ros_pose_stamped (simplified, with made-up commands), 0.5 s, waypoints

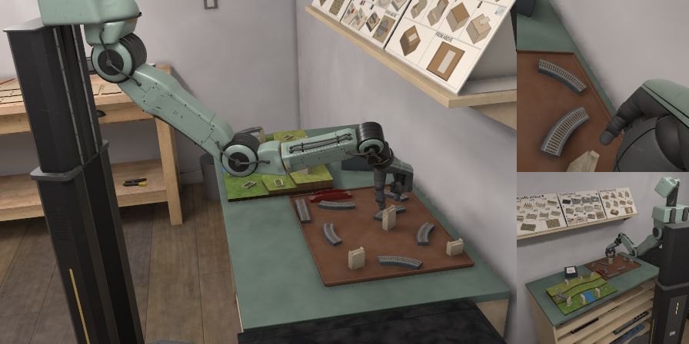R 777 142 98, 0 -1 -100, 60 80 -1, 30, tips 20 22 149, 20 90 150, 8 53 89, -14 48 80. Base. Camera 744 -1348 876, -21 88 -42, 98 20 -6
pose: {position: {x: 0.7772, y: 0.1420, z: 0.0982}, orientation: {x: -0.317, y: -0.948, z: 0.004, w: 0.000}}
gripper: {position: 0.0297}
thumb: {thumb_x: 0.0198, thumb_y: 0.0225, thumb_z: 0.1491}
index: {index_x: 0.0198, index_y: 0.0900, index_z: 0.1502}
middle: {middle_x: 0.0082, middle_y: 0.0525, middle_z: 0.0894}
ring: {ring_x: -0.0136, ring_y: 0.0482, ring_z: 0.0797}
base: {forward: 0.0000, left: 0.0000, turn_left: 0.000}

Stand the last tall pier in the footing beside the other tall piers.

pose: {position: {x: 0.7786, y: 0.1429, z: 0.0630}, orientation: {x: -0.324, y: -0.946, z: 0.000, w: -0.004}}
gripper: {position: 0.0298}
thumb: {thumb_x: 0.0199, thumb_y: 0.0218, thumb_z: 0.1493}
index: {index_x: 0.0197, index_y: 0.0898, index_z: 0.1502}
middle: {middle_x: 0.0082, middle_y: 0.0526, middle_z: 0.0896}
ring: {ring_x: -0.0136, ring_y: 0.0481, ring_z: 0.0797}
